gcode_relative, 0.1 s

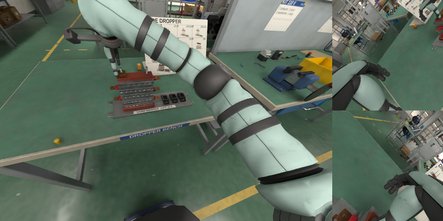R 648 18 176, -1 -1 -100, 100 0 -1, 66, tips 15 -4 104, 20 74 105, 6 74 105. L 468 373 320, 0 0 -100, -98 21 0, 72, tips 12 3 105, 21 -82 105, 5 -82 105. Base. Camera 234 -24 397, 60 -26 -76, -29 -95 9

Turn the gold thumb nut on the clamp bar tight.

T1 G91 G1 X4.4 Y-4.3 Z-0.3 A0.0 B0.0 C0.0 S57.7
T1 M100 (thumb) -0.2 2.3 0.2
T2 G91 G1 X0.3 Y-0.2 Z-0.1 A0.0 B0.0 C0.0 S72.4
